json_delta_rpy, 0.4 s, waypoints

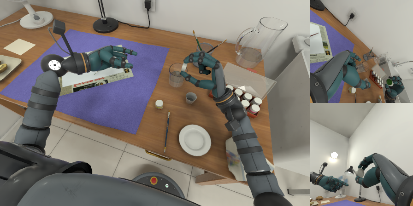R 449 34 978, 9 100 0, 42 -4 91, 26, tips 16 26 124, 23 67 125, 6 68 125, -10 42 56, -22 41 51. L 451 221 957, 22 -96 -17, -92 -26 28, 55, tips 14 1 125, 15 -94 126, 7 -43 74, -10 -40 66, -22 -39 60. Camera 119 24 1282, 50 17 -85, 32 -95 0

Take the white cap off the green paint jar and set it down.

{"right": {"position": {"x": 0.0, "y": -0.1, "z": 0.1}, "rotation": {"roll": 0.1, "pitch": 0.0, "yaw": 0.0}, "grip": 0.12, "thumb": {"thumb_x": 0.2, "thumb_y": 7.5, "thumb_z": -1.5}, "index": {"index_x": -0.6, "index_y": -3.9, "index_z": -0.9}, "middle": {"middle_x": 0.0, "middle_y": -4.6, "middle_z": -1.3}, "ring": {"ring_x": -0.5, "ring_y": -0.5, "ring_z": 0.5}, "little": {"little_x": 0.5, "little_y": -0.4, "little_z": 0.3}}, "left": {"position": {"x": -5.3, "y": 91.6, "z": -14.0}, "rotation": {"roll": 23.7, "pitch": 2.0, "yaw": 9.0}, "thumb": {"thumb_x": 0.1, "thumb_y": -0.1, "thumb_z": 0.0}, "index": {"index_x": 0.0, "index_y": -0.2, "index_z": 0.0}, "middle": {"middle_x": 0.0, "middle_y": 0.0, "middle_z": 0.1}, "ring": {"ring_x": -0.1, "ring_y": -0.7, "ring_z": -0.8}, "little": {"little_x": 0.3, "little_y": 0.0, "little_z": 0.0}}}
